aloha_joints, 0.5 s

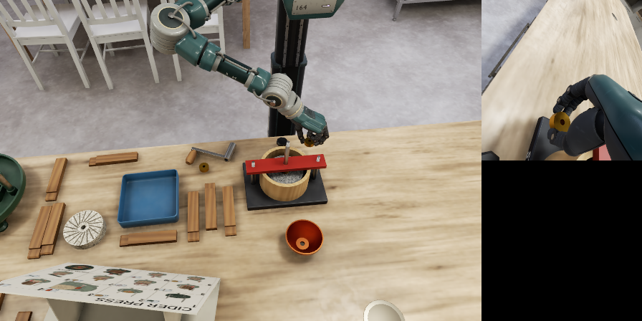R joints 86 47 -113 114 84 -29 -20, 439 -27 94, 9 2 -100, 12 99 3, 22, tips 16 28 124, 23 63 125, 6 66 125, -10 43 56, -22 41 51. Torso joints 849. Base. Camera 1123 -265 903, -61 2 -79, 7 100 -3
[1.502, 0.827, -1.978, 1.993, 1.465, -0.505, -0.354, 0.23, 0.016, 0.028, 0.124, 0.023, 0.063, 0.125, 0.006, 0.066, 0.125, -0.010, 0.043, 0.056, -0.022, 0.041, 0.051, 0.849, 0.000, 0.000, 0.000]

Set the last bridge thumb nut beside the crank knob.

[1.122, 0.859, -1.677, 2.218, 0.523, -0.929, 0.759, 0.07, 0.018, 0.045, 0.119, 0.022, 0.055, 0.122, 0.006, 0.057, 0.121, -0.011, 0.043, 0.056, -0.021, 0.041, 0.051, 0.848, 0.000, 0.000, 0.000]
